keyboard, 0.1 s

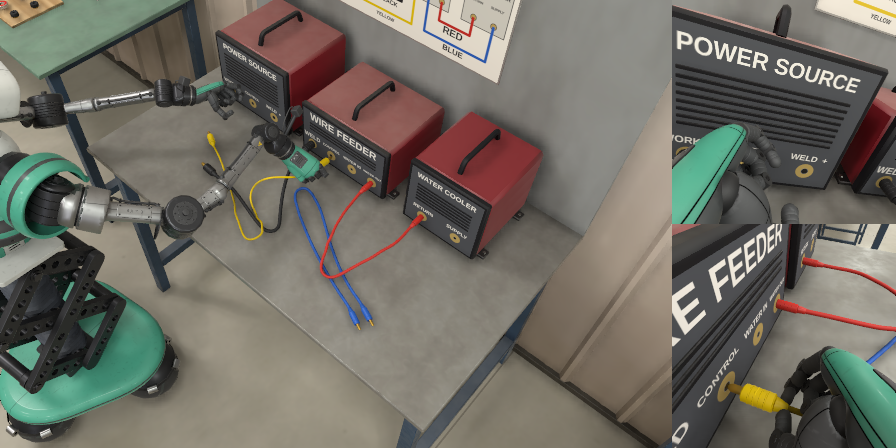R -31 1358 1249, 25 86 44, 74 11 -66, 0, tips 17 36 105, 19 55 108, 7 45 63, -11 43 56, -22 42 51. L -268 1285 1431, 77 57 -28, -44 16 -88, 25, tips 16 -19 107, 17 -74 108, 6 -44 75, -10 -40 66, -22 -39 60. Base. Camera 1398, 1 79 61, 100 -2 0

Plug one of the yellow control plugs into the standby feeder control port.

R> a1 r1 thumb 0 -1 1 index 0 1 0 L> x1
